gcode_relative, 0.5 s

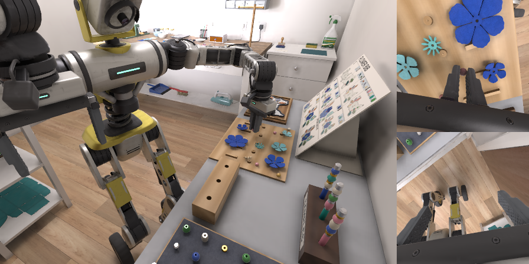R 352 -247 238, 0 0 -100, 0 -100 0, 110. L 382 316 51, -1 0 -100, -98 22 1, 12. Base. Camera 705 -268 457, -61 57 -56, 68 73 0

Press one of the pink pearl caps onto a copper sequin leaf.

T2 G91 G1 X-9.6 Y26.0 Z17.8 A-0.2 B-0.3 C-2.2 S0.4
